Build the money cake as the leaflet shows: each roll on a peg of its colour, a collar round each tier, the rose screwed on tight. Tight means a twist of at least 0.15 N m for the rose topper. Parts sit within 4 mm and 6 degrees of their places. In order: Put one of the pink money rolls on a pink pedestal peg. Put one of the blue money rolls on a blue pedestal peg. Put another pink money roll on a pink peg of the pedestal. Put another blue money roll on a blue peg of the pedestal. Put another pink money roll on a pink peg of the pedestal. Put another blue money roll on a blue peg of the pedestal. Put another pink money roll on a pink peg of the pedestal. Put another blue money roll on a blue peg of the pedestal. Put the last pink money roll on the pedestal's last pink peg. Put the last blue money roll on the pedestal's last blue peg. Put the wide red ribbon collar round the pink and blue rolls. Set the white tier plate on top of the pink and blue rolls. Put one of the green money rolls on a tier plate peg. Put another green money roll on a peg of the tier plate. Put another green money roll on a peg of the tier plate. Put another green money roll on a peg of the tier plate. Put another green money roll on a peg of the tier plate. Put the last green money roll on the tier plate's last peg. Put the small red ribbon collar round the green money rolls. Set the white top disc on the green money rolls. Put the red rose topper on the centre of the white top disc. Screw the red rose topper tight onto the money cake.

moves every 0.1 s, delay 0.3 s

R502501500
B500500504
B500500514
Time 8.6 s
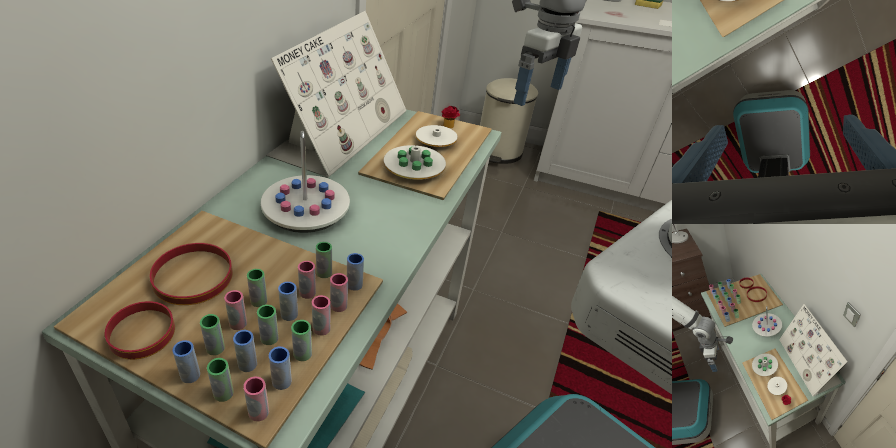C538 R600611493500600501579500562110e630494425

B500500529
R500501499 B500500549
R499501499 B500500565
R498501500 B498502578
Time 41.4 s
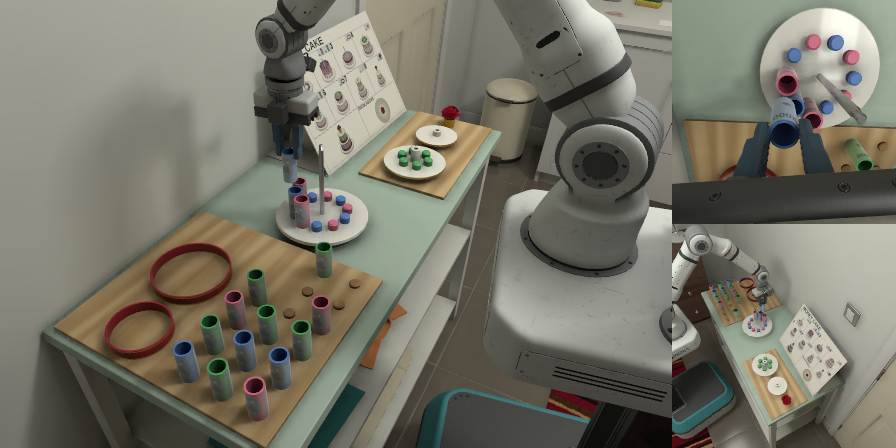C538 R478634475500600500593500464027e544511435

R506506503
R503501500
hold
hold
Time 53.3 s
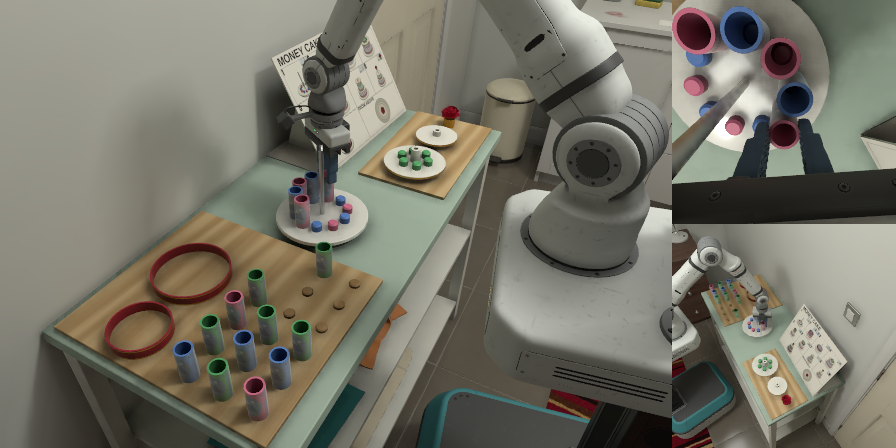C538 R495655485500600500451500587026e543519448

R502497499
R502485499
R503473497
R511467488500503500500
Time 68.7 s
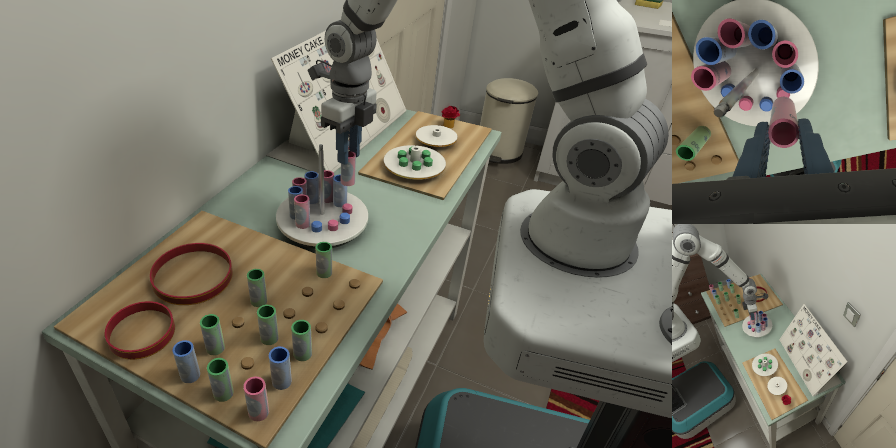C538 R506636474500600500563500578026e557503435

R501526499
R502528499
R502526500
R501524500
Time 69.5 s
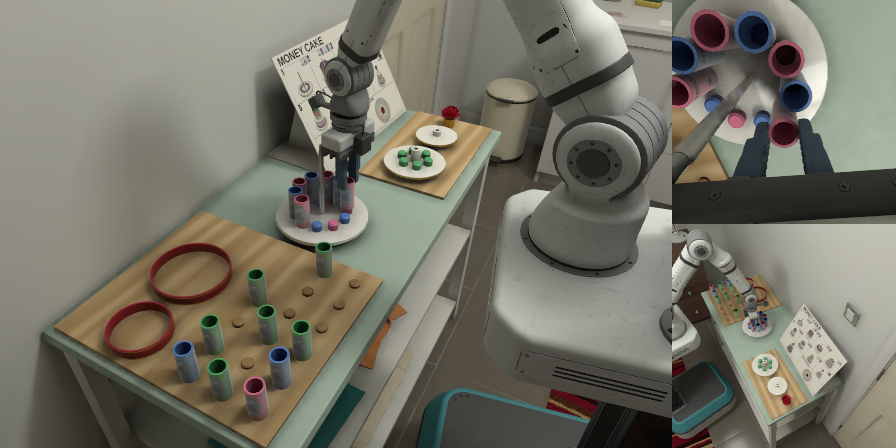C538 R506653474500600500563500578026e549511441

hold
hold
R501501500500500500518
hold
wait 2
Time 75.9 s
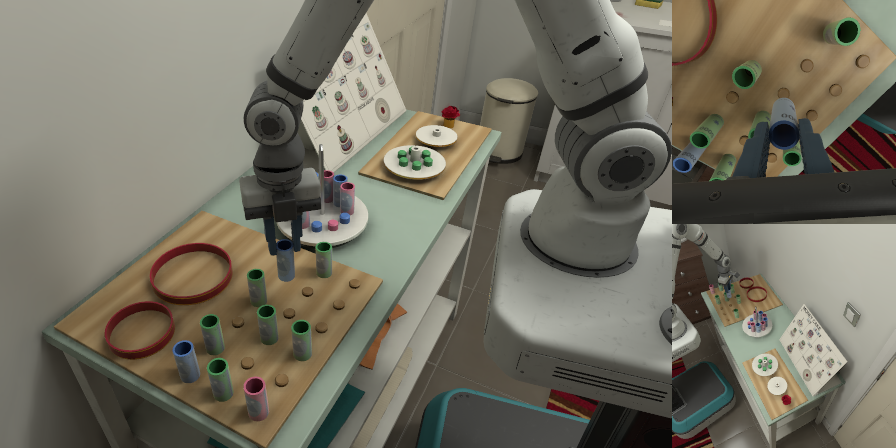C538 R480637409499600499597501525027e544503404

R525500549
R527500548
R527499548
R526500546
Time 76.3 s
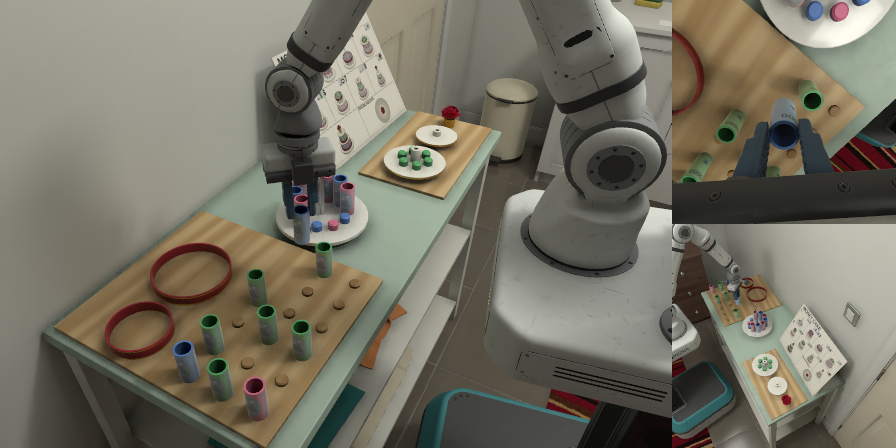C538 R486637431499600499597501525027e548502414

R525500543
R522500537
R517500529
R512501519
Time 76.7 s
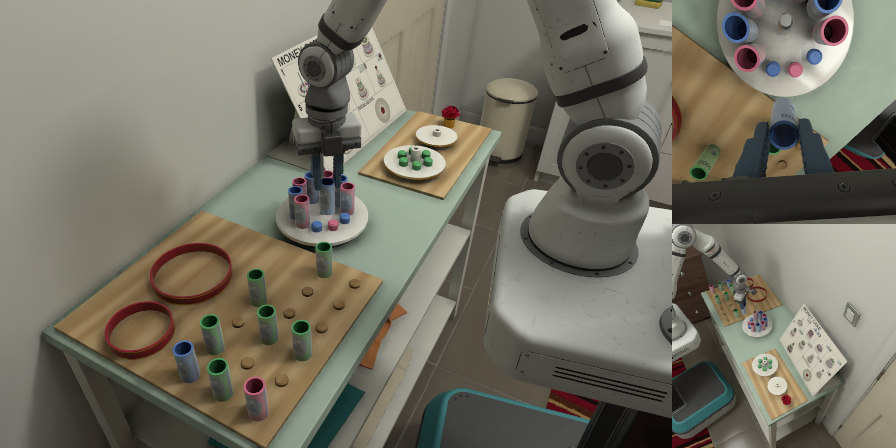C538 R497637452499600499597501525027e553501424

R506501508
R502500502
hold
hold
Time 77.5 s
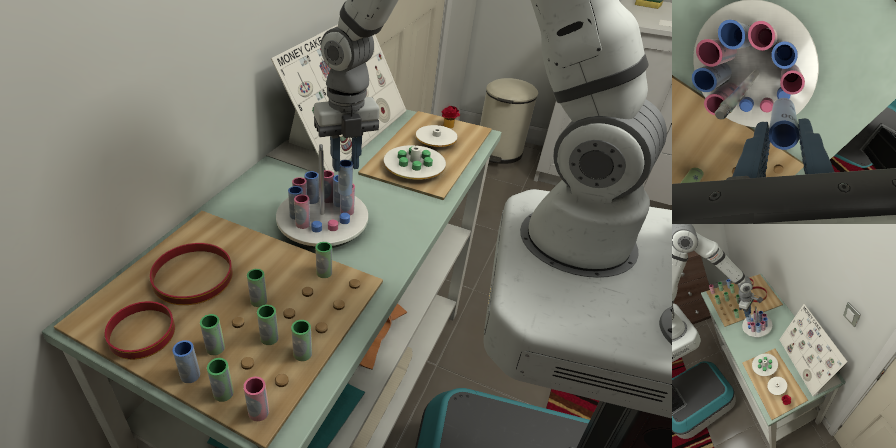C538 R505636466500600500597500525027e557502430

R502527499
R502524500
R501519500
R501514500
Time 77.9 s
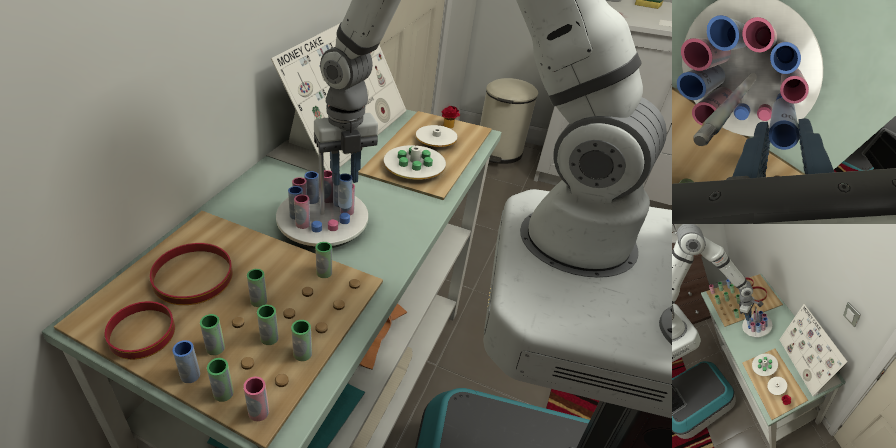C538 R504646466500600500597500526027e551506435

hold
R501502500
hold
hold
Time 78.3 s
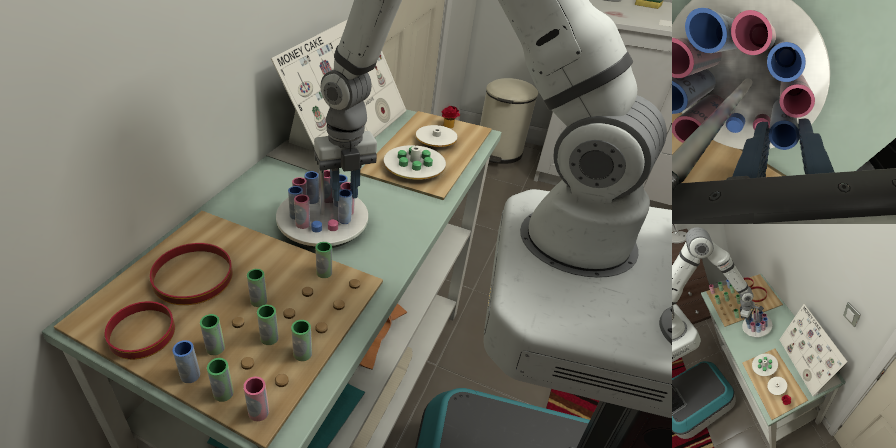C538 R504655466500600500597500526027e545511439

R502500500500500500517
hold
hold
hold
R501501499
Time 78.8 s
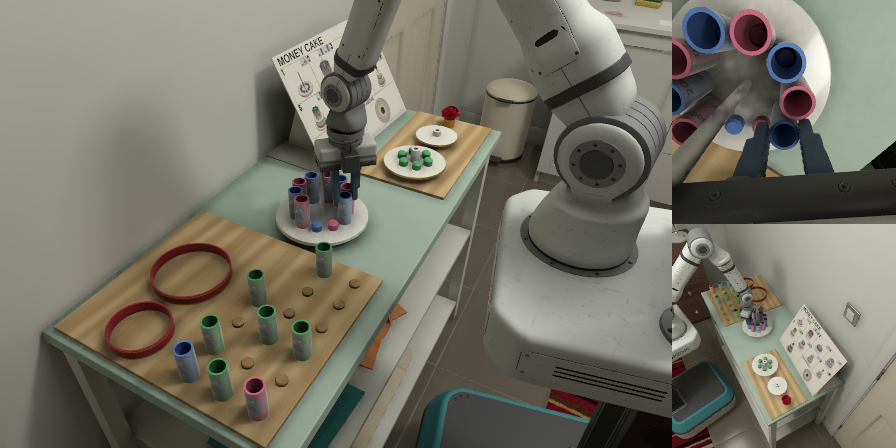C538 R504655466500600500597500526027e545512439

hold
R501493499
R500480497
R497478485500502500500
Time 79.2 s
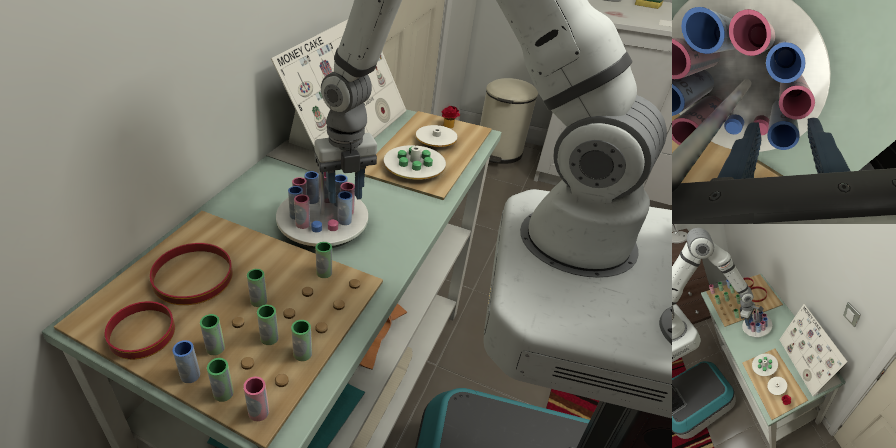C538 R504655466500600500597500526044e545512439

R492488466500506500500
R488498453500508500500
R485501448500509500500
R486502447500509500500
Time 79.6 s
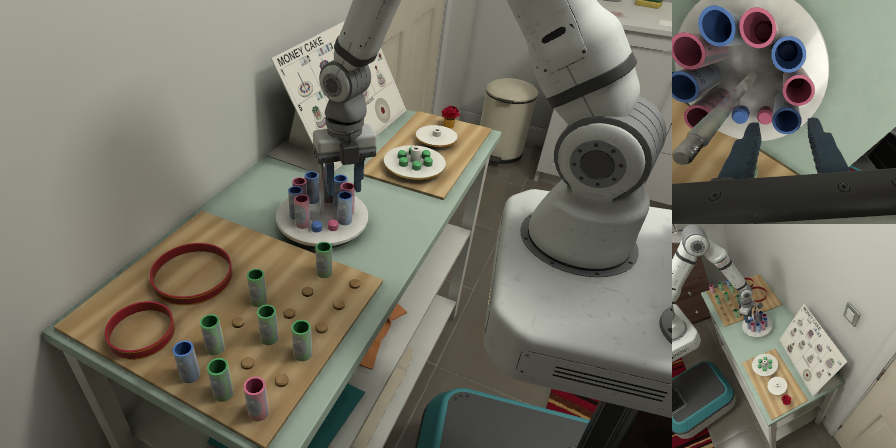C538 R504649463500600500597500525044e548508434

R485503446500509500500
R485503446499510501500
R486503446499510501500
R486503447500509500500
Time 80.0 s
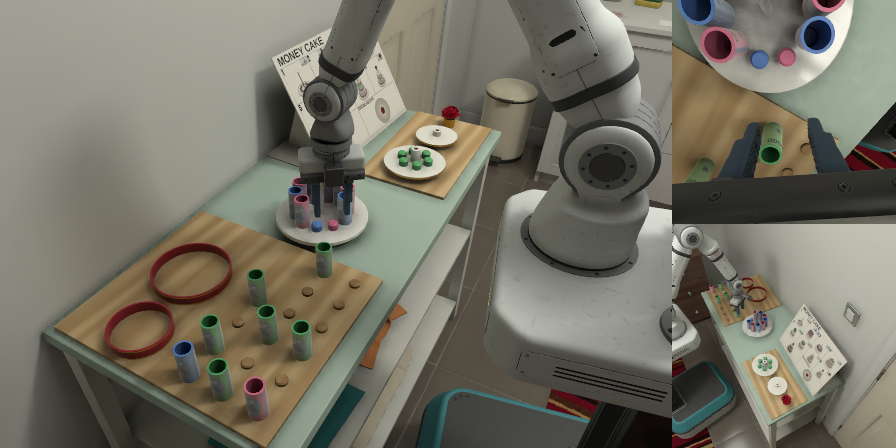C538 R497648442500600501599500512044e544506422

R485503446500509500500
R485503446500510500500
R485502446499510500500
R484502446499509501500
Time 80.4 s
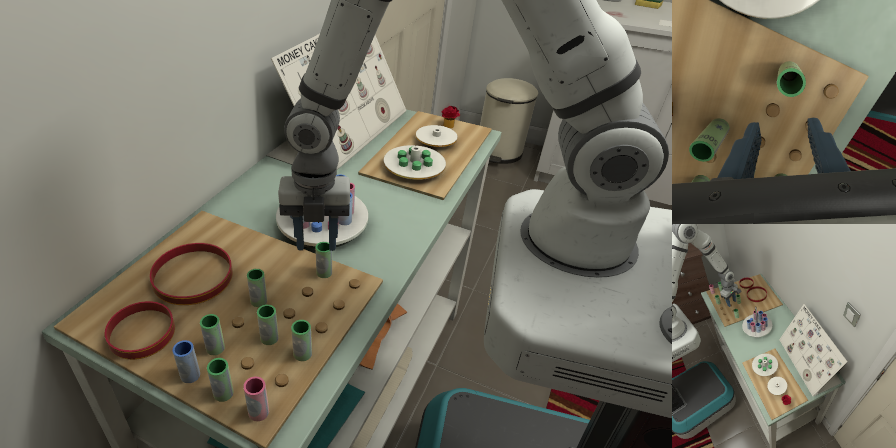C538 R491649418500600500600500498044e540506409

R485503446500509501500
R485503446500510500500
R485503446499510500500
R485503448499509500500
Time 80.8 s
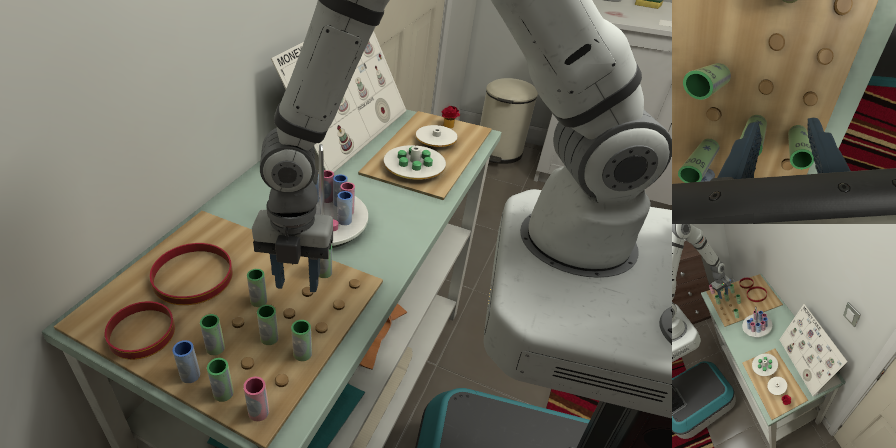C538 R484650395500600500599500483044e536509396

R487503451500508500500
R489502458500507500500
R491502466
R494501478500502501500
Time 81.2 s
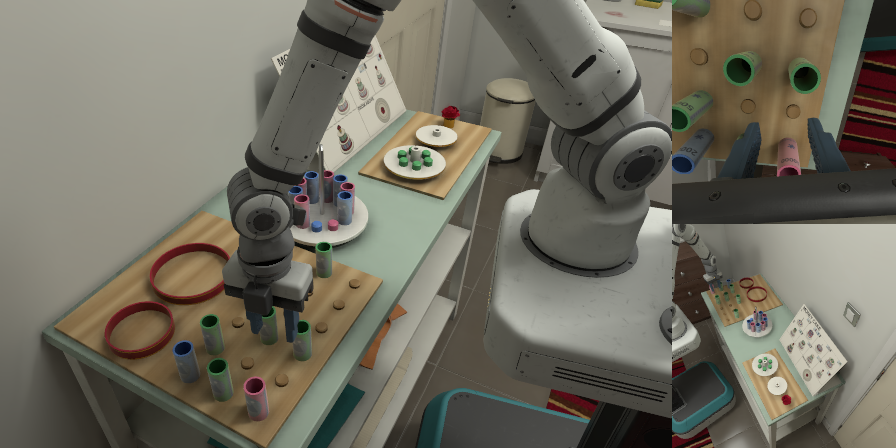C538 R477651372500600500595500470044e533513383

R499501490
hold
hold
hold
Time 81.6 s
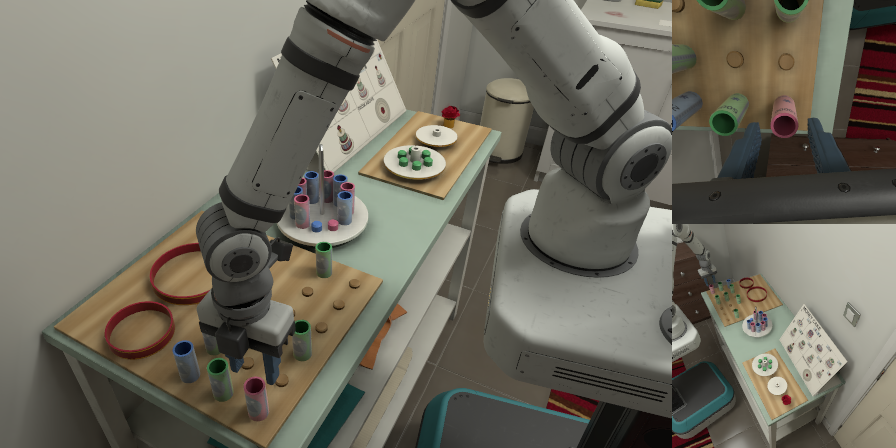C538 R473651357500600500593500463044e531517375

R500509499
R500518499
R500520499
R501515500
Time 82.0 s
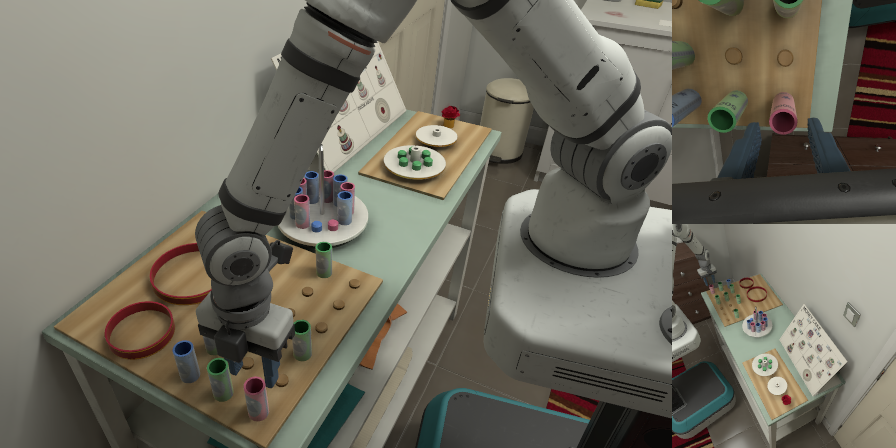C538 R473652357500600500593500463044e531517375

R502508500
hold
hold
hold
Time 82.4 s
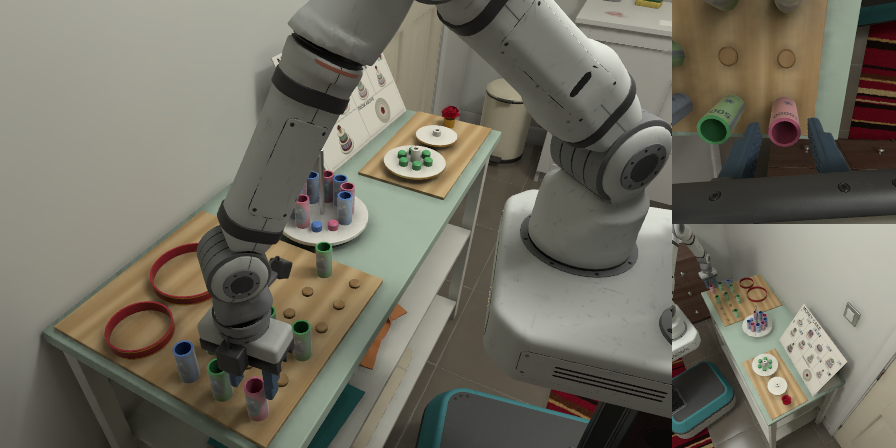C538 R472659357500600500593500463044e527521374

R501500499500500500481
hold
hold
hold
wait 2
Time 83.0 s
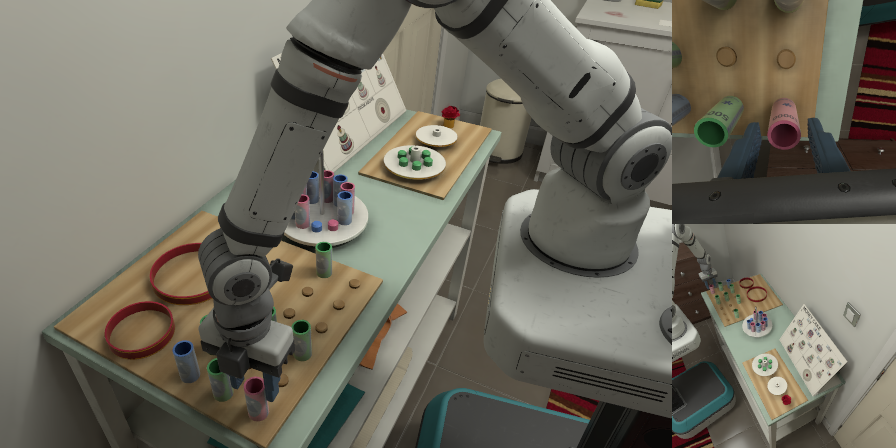C538 R472659357500600500593500463043e527522374

R501493500
R501479500
R503467505
R506460515
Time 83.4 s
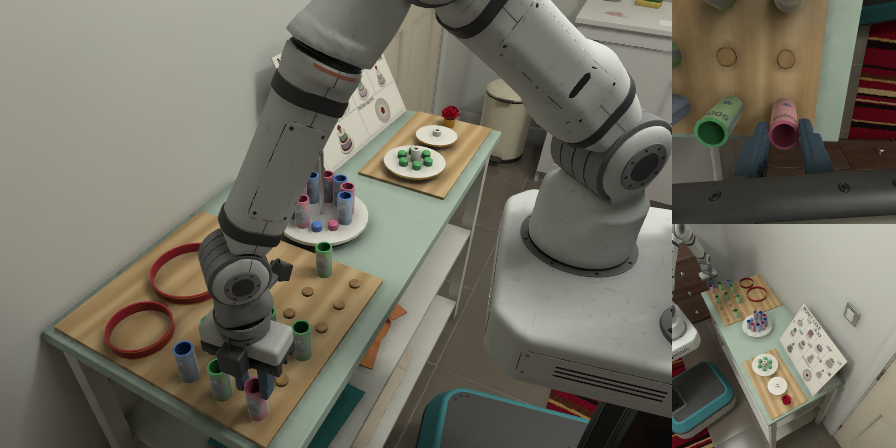C538 R472659357500600500593500463027e527521374

R509466529
R512480542
R515491550
R515496552
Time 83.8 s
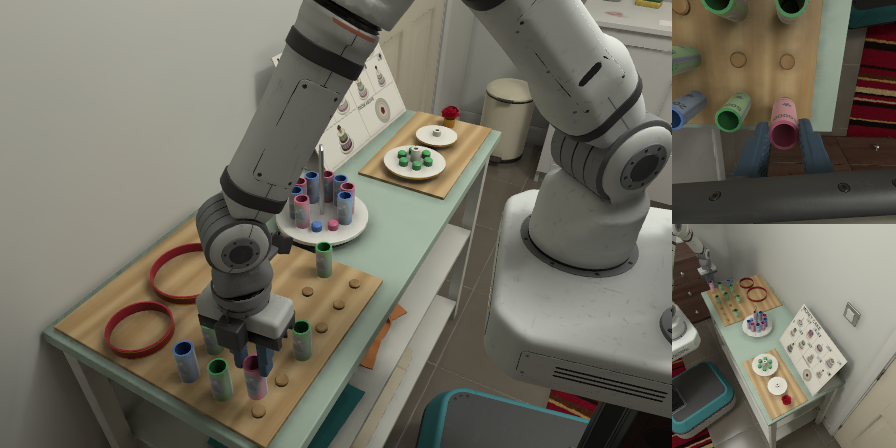C538 R473646360500600500593500463027e534513378

R515497553
R515498553
R515497553
R515497553500499500500
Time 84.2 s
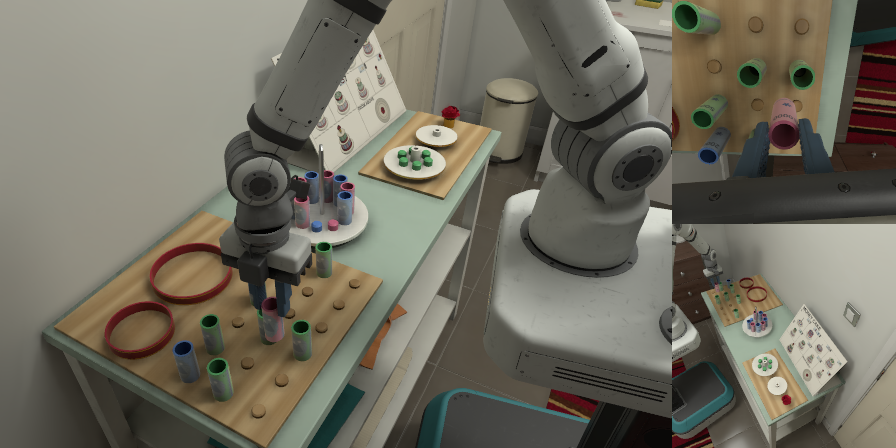C538 R478640380500600500593500463027e541506389

R515497553
R515498553
R515498553
R515497553
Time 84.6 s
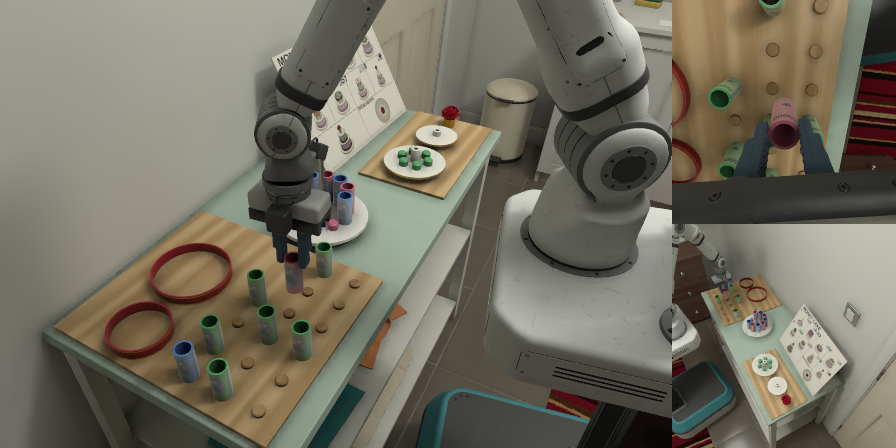C538 R484639404500600499593500463027e545503401

R515497554
R515498554
R514498552
R513498549
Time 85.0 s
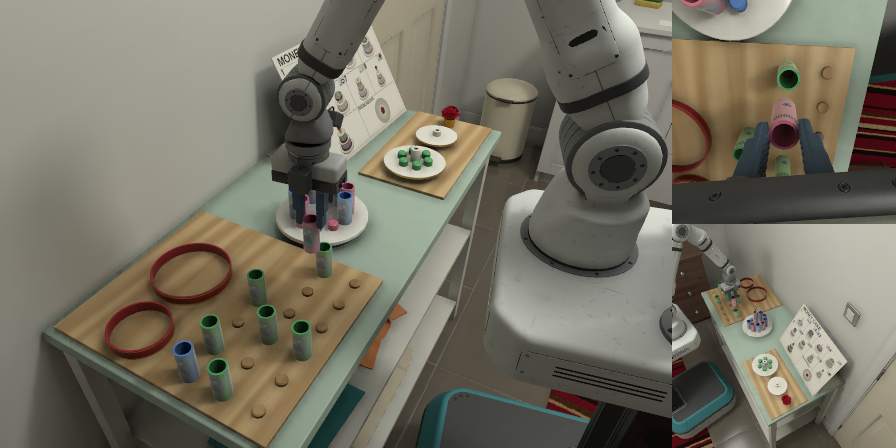C538 R490638427500600499593500464027e549501412

R512498543
R510499534
R506500522
R503500510
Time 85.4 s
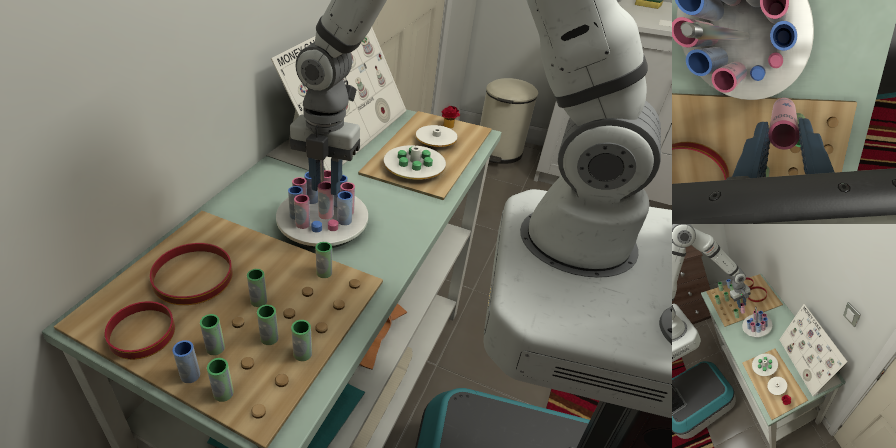C538 R496637449500600499593500464027e552501423

hold
hold
hold
R501509500
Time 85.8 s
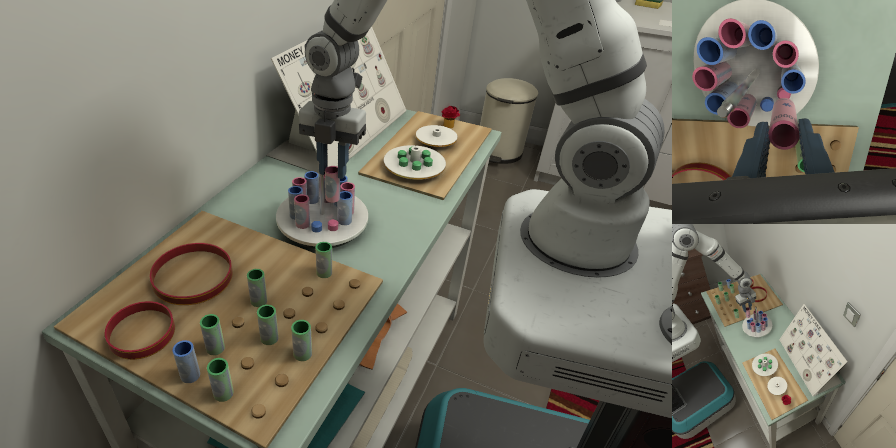C538 R499636460500600500593500464027e554502428

R501518500
R501525500
R501528499
R502527499
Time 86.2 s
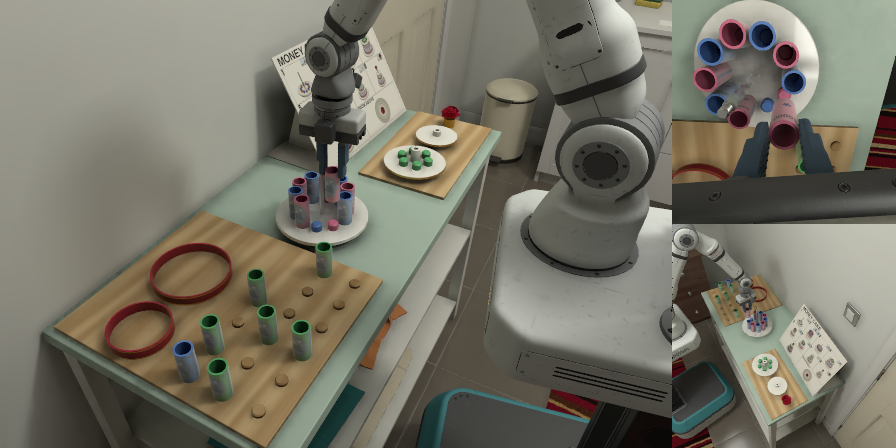C538 R498637460500600500593500464027e553503428

R502524500
R502519500
R501514500
R501508500
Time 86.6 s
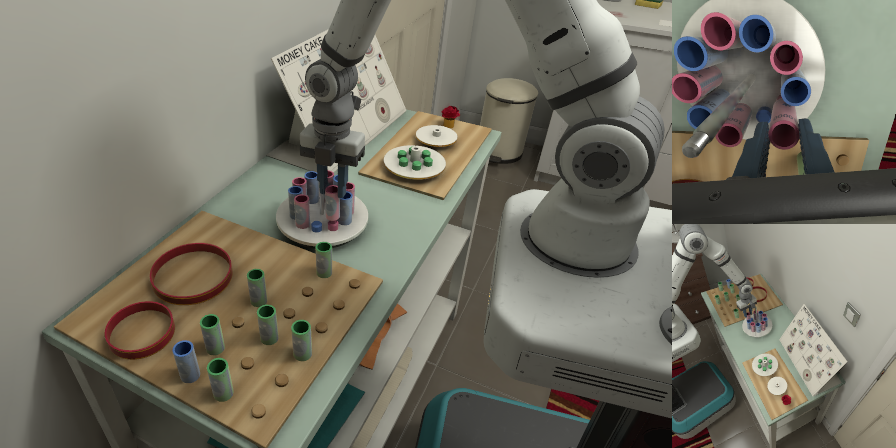C538 R498649460500600500593500464027e546509432

hold
hold
R501500499500500500517
hold
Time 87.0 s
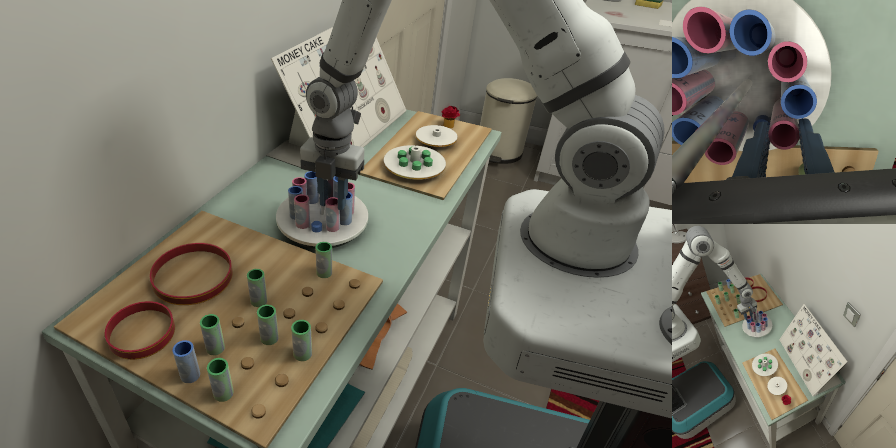C538 R498655460500600500593500464027e542512435

hold
hold
hold
hold
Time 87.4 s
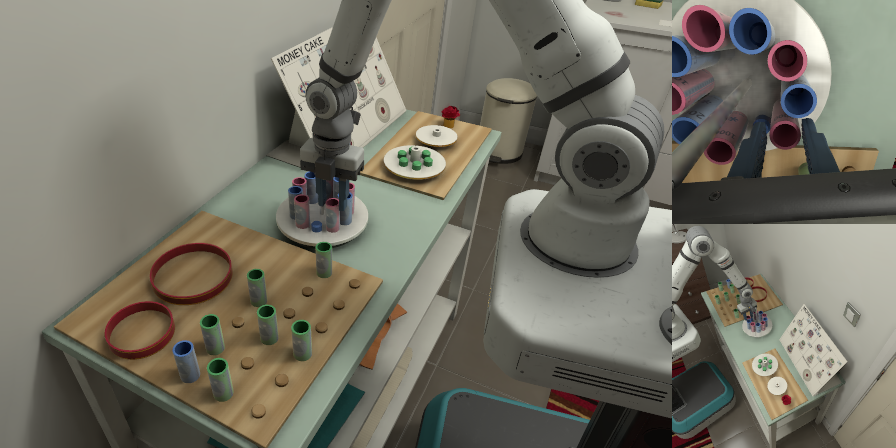C538 R498655460500600500593500464037e542512435

R502498500
R501487499
R498477495500499501500
R492482485498492501500
R486493475497485501500
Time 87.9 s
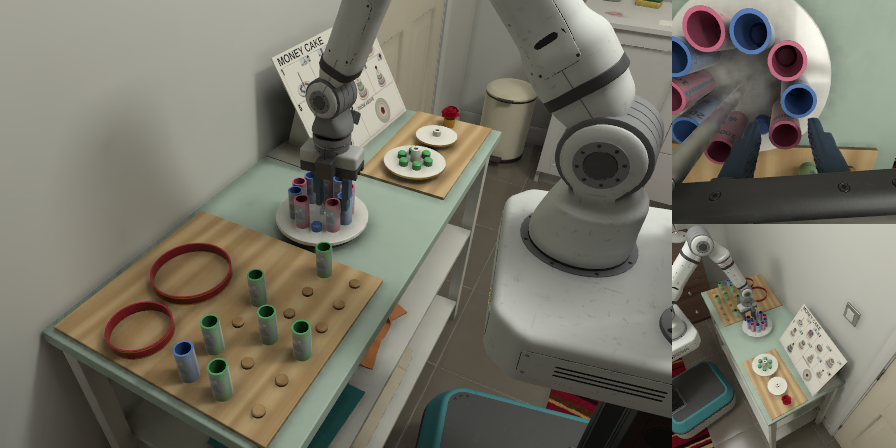C538 R498655460500600500593500464044e542512435

R482501471496483501500
R482502470496482501500
R483501470496482501500
R483501470496482501500
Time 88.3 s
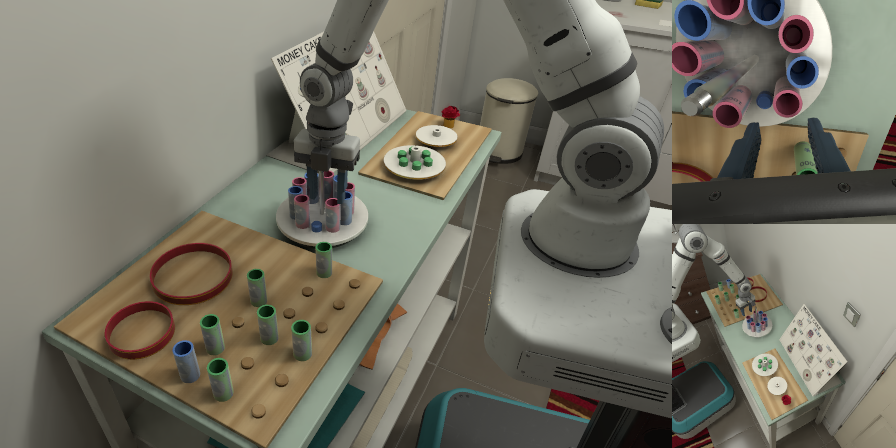C538 R495648454499600498597500475044e544508429

R483502470495482500500
R483502470495482500500
R483502470496482500500
R483501470496482499500
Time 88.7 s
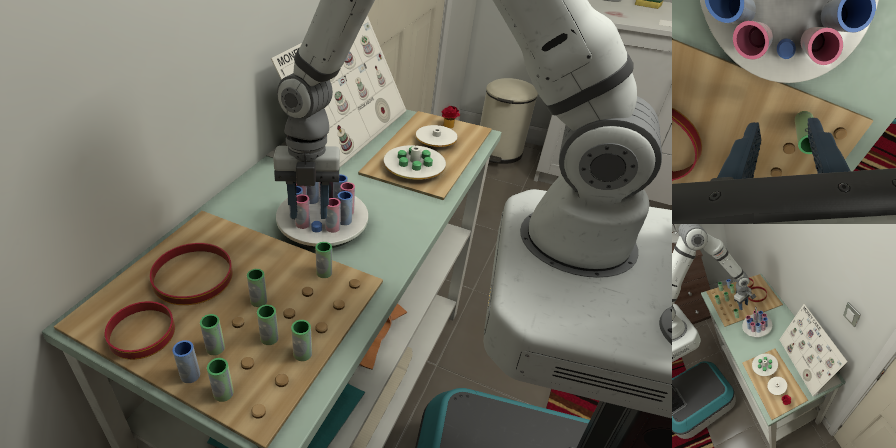C538 R487648441500600492600500501044e540510424

R484501470496482499500
R484502471496482499500
R484502471496483499500
R484502471496483498500
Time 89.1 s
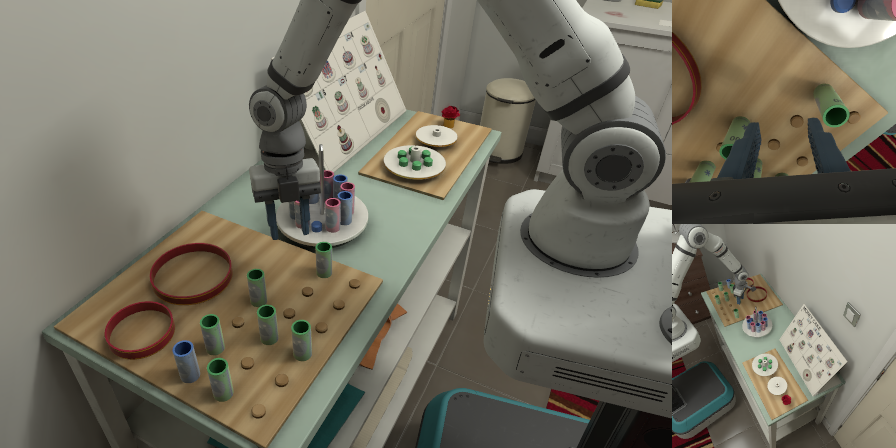C538 R479649428504599487596500529044e534513419

R484501471496482498500
R484501471496482498500
R484501471497482498500
R484502471497482498500
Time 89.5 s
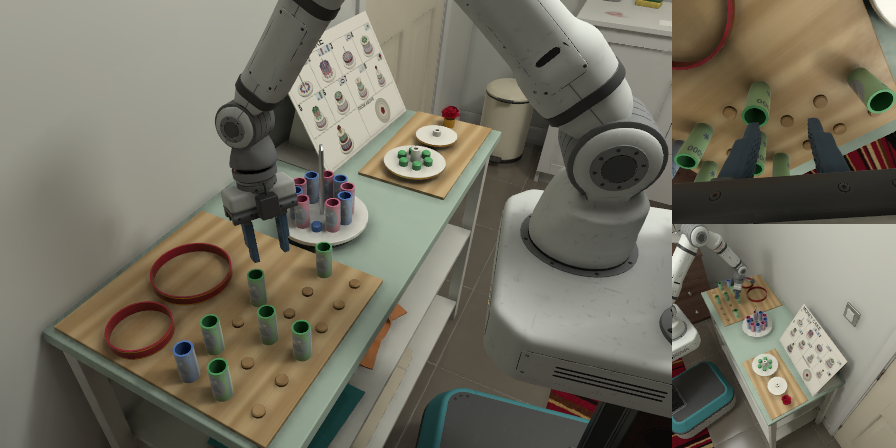C538 R471649415511598483585500553044e528517413

R484502471497482497500
R484502472497482497500
R485502471497482497500
R485501471498482497500
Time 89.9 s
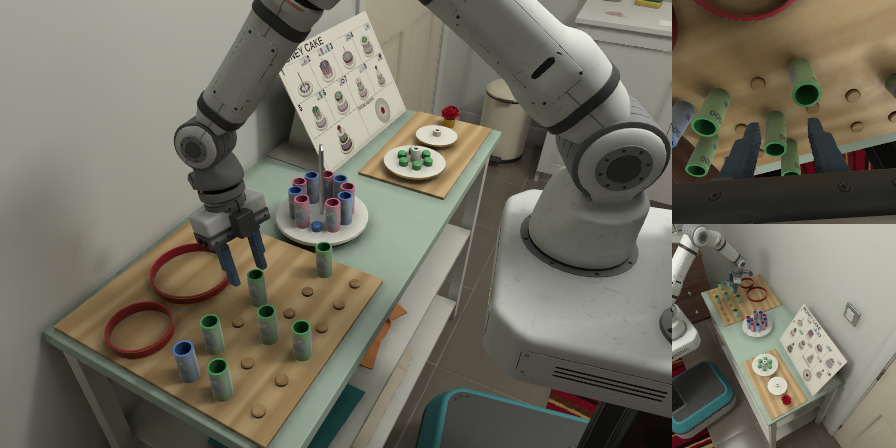C538 R464650403519597483567500574044e522522406

R485501472498482497500
R484502472498483497500
R484502472499483496500
R485501473499483496500
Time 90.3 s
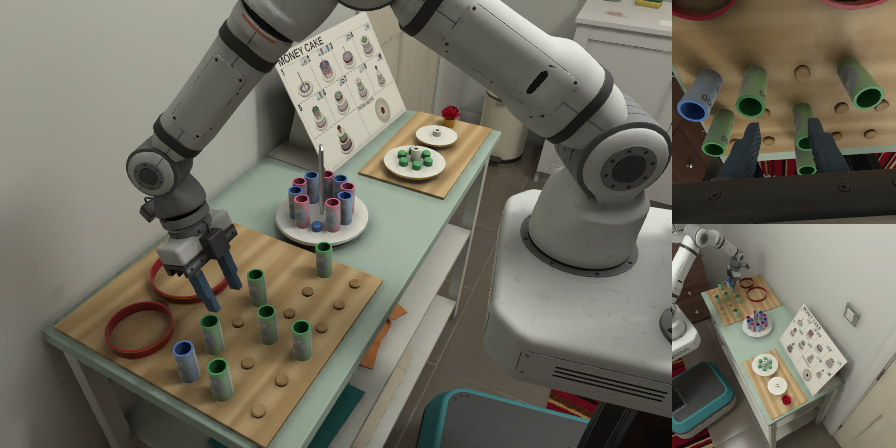C538 R457650390529595486544500590044e515530398

R487501475499487498500
R489501479500492499500
R494501487500496499500
hold
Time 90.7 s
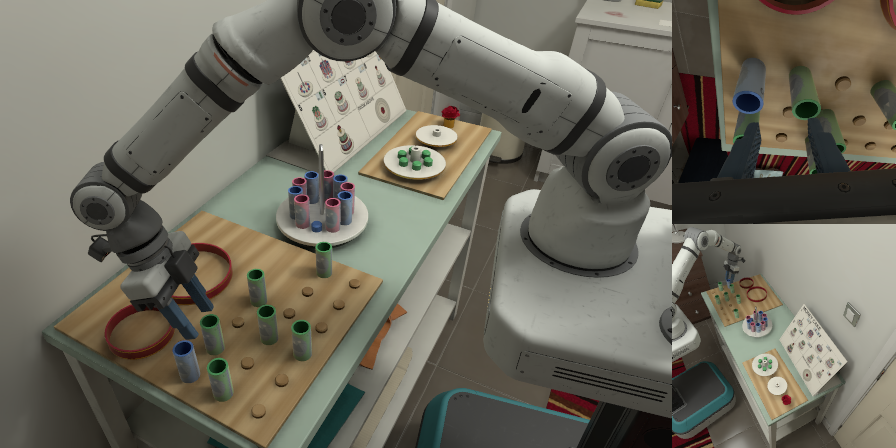C538 R449651378537593493519500598044e509541390

hold
hold
R500509499
R500518500
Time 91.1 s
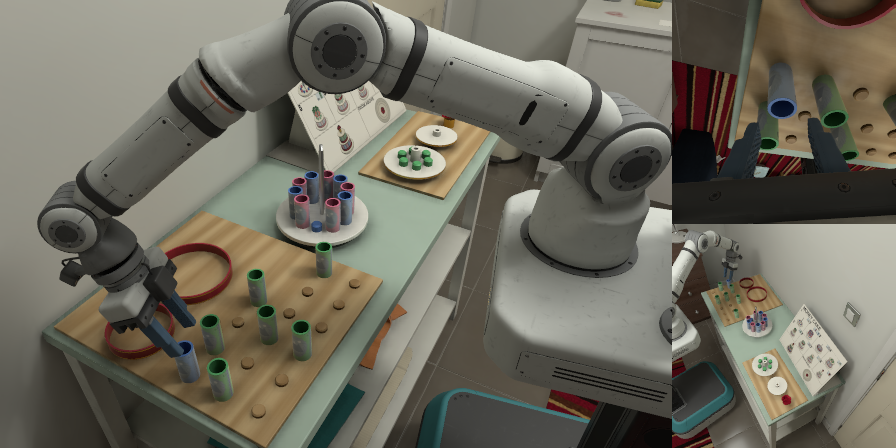C538 R446651372539592496511500599044e507546386

R501520500
R502515500
R502508499
hold
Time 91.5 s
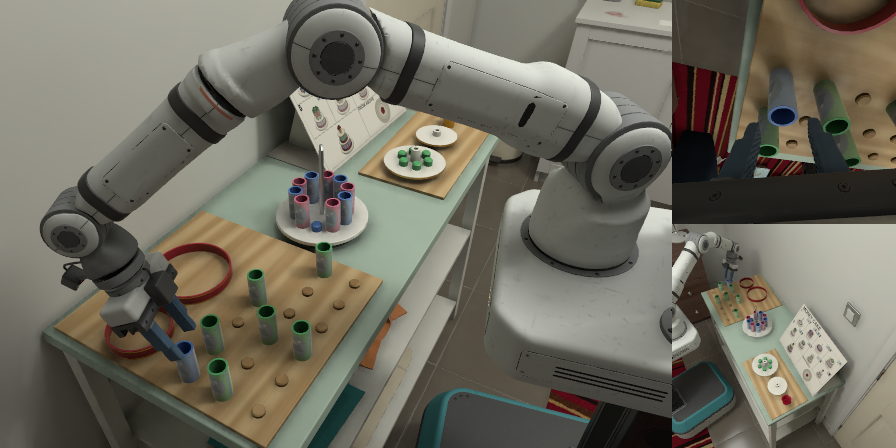C538 R445655373539592495512500599044e506549386

hold
hold
R502500500500500501481
hold
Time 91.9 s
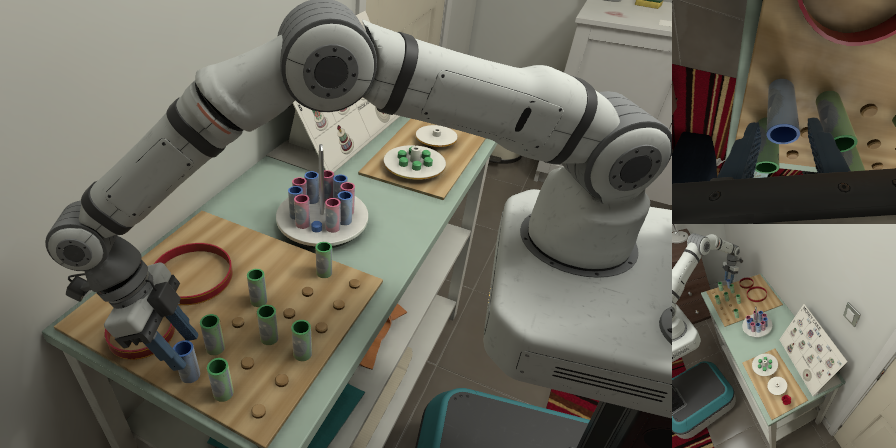C538 R445659372539592495512500599044e505551386

hold
hold
hold
hold
R502493499
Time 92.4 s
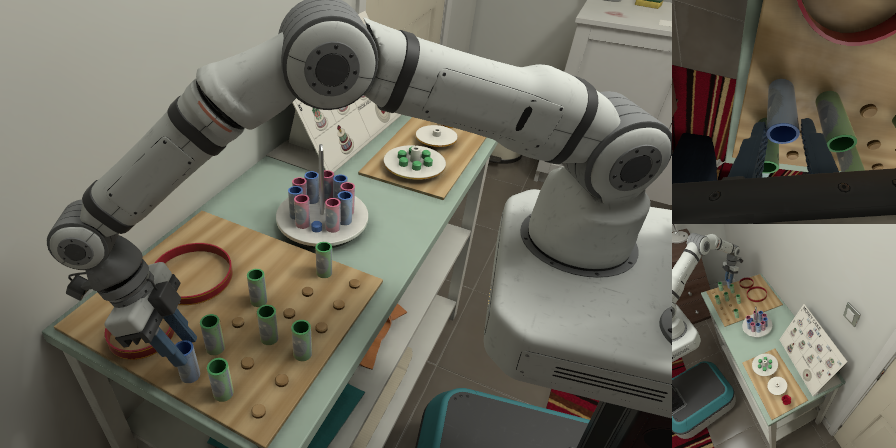C538 R445659373538592495512500599029e505551386

R502480499
R503466502
R505457507
R510457516
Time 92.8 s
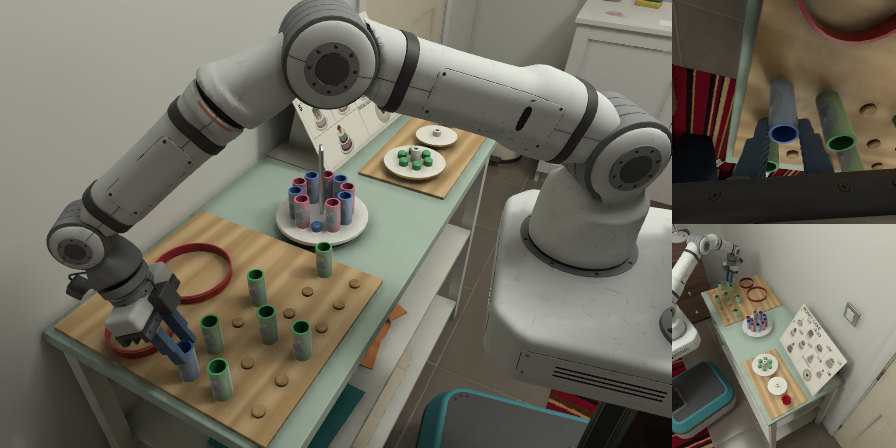C538 R445658373538592495512500599027e505550386

R517464527
R523475537
R525488543
R526496546
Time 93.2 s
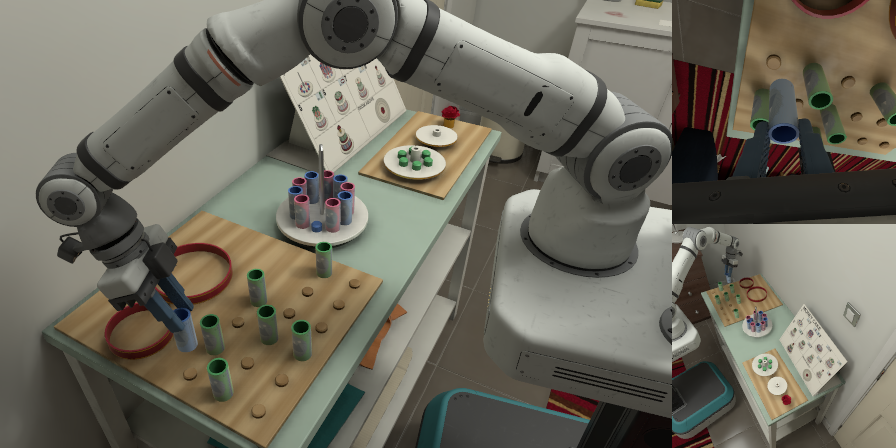C538 R447641376538592495512500599026e511538388

R527500547
R527501547
R527501546
R527501546
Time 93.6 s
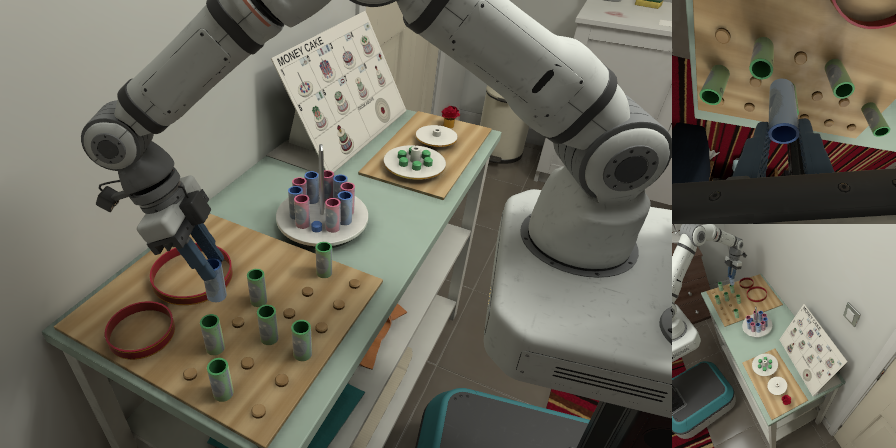C538 R457634394538592495512500599026e518526398

R527501547
R527501547500499500500
R527501546
R528501546
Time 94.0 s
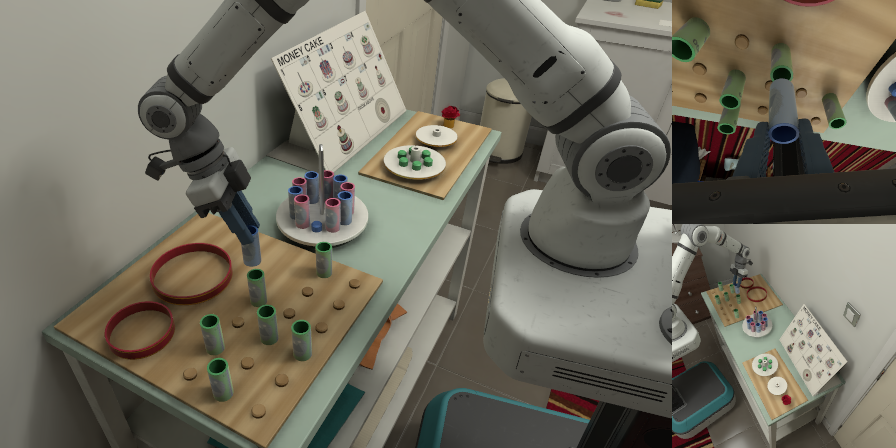C538 R468635415538592495512500599026e524520408

R528501546
R526501545
R524501542
R521501536
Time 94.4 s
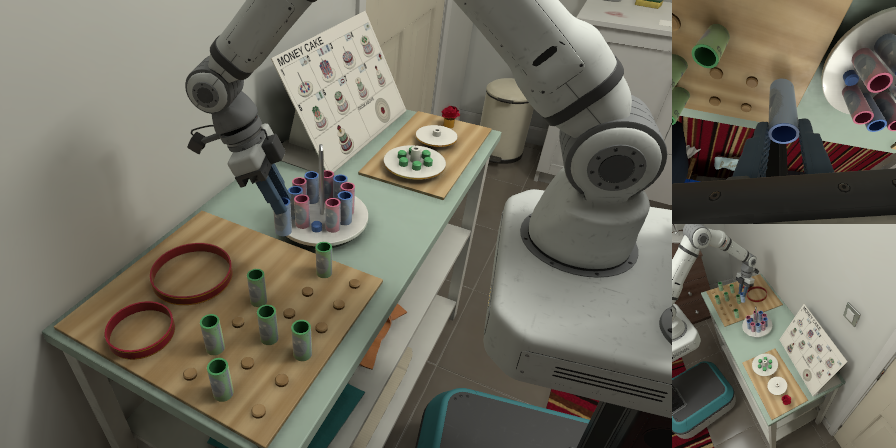C538 R479635435538592495511501599026e530516418

R517501529
R512500518
R506500508
R502500501
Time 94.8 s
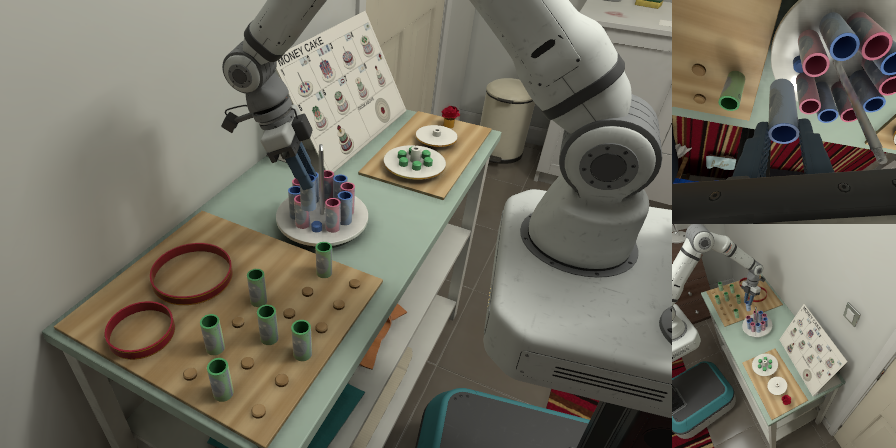C538 R489636453538592495511501599026e535515428

hold
hold
hold
R501509499
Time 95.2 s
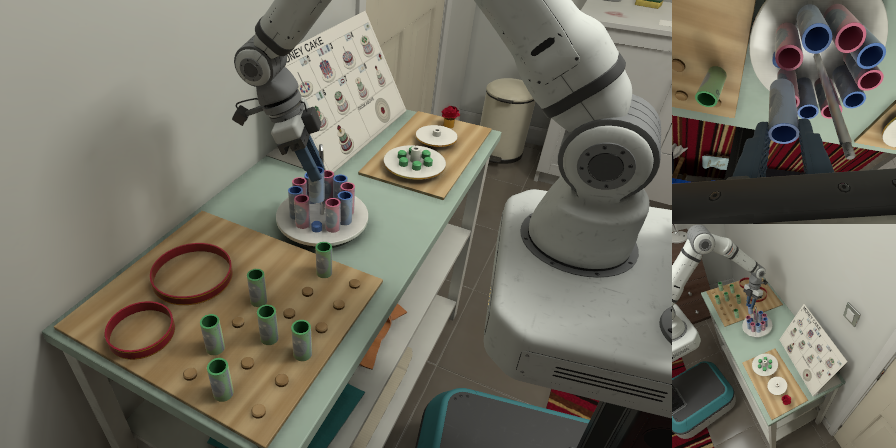C538 R492636459538592495511500599026e536515430

R500518499
R500525499
R501528500
R501527500
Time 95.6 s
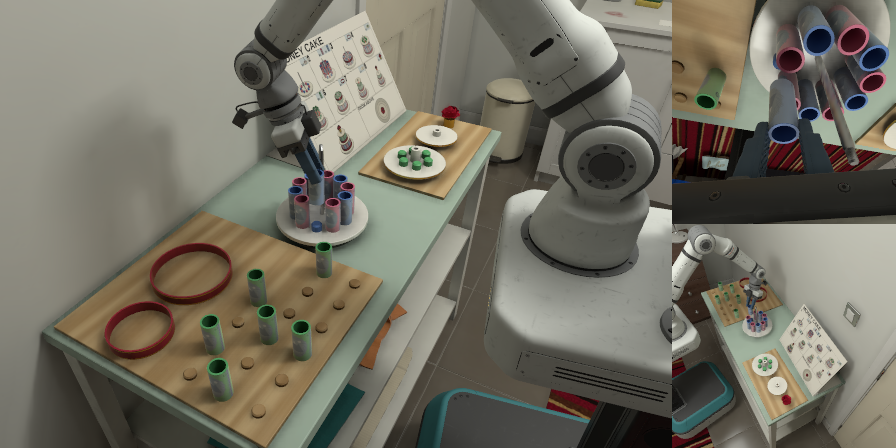C538 R492638458538592496511500599026e535515430

R501524500
R501520499
R502515499
R501508500
